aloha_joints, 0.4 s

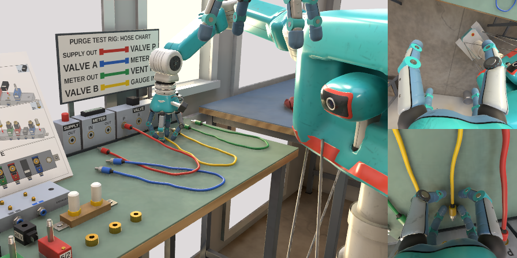R joints 59 99 -80 116 90 -61 57, 350 -477 12, 1 0 -100, 89 -45 0, 34, tips 0 -24 123, 24 0 123, 0 23 123, -24 0 123. L joints 125 58 -83 98 -52 97 -22, 392 148 357, 0 0 -100, 0 -100 0, 126, tips 0 73 123, 73 0 123, 0 -73 123, -73 0 123. Torso joints 384. Base. Camera 624 591 392, -31 -90 -31, -95 31 3
[2.184, 1.012, -1.449, 1.716, -0.916, 1.692, -0.384, 1.00, 0.000, 0.073, 0.123, 0.073, 0.000, 0.123, 0.000, -0.073, 0.123, -0.073, 0.000, 0.123, 1.030, 1.726, -1.405, 2.018, 1.579, -1.062, 0.999, 0.27, 0.000, -0.024, 0.123, 0.024, 0.000, 0.123, 0.000, 0.023, 0.123, -0.024, 0.000, 0.123, 0.384, 0.000, 0.000, 0.000]

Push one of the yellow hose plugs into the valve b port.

[2.185, 1.012, -1.449, 1.715, -0.916, 1.693, -0.384, 1.00, 0.000, 0.073, 0.123, 0.073, 0.000, 0.123, 0.000, -0.073, 0.123, -0.073, 0.000, 0.123, 1.029, 1.726, -1.405, 2.019, 1.577, -1.061, 1.000, 0.11, 0.000, -0.015, 0.123, 0.015, 0.000, 0.123, 0.000, 0.015, 0.123, -0.016, 0.000, 0.123, 0.384, 0.000, 0.000, 0.000]
